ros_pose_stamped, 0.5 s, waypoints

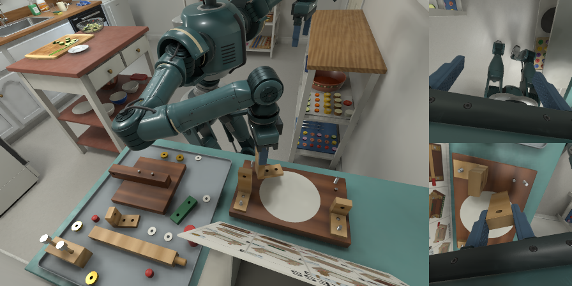R 396 -350 170, 1 1 -100, -63 78 1, 35. L 313 163 287, 0 0 -100, 0 -100 0, 110. Base. Camera 544 -719 613, -45 55 -70, 83 55 -10
right_pose: {position: {x: 0.3957, y: -0.3499, z: 0.1704}, orientation: {x: -0.334, y: 0.943, z: 0.006, w: 0.006}}
right_gripper: {position: 0.0353}
left_pose: {position: {x: 0.3127, y: 0.1629, z: 0.2866}, orientation: {x: 1.000, y: 0.001, z: 0.000, w: 0.000}}
left_gripper: {position: 0.1100}
base: {forward: 0.0000, left: 0.0000, turn_left: 0.000}

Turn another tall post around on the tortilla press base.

right_pose: {position: {x: 0.3849, y: -0.3505, z: 0.1737}, orientation: {x: -0.497, y: 0.868, z: 0.007, w: 0.005}}
right_gripper: {position: 0.0001}
left_pose: {position: {x: 0.3127, y: 0.1630, z: 0.2865}, orientation: {x: 1.000, y: 0.001, z: 0.000, w: 0.000}}
base: {forward: 0.0001, left: -0.0002, turn_left: 0.001}
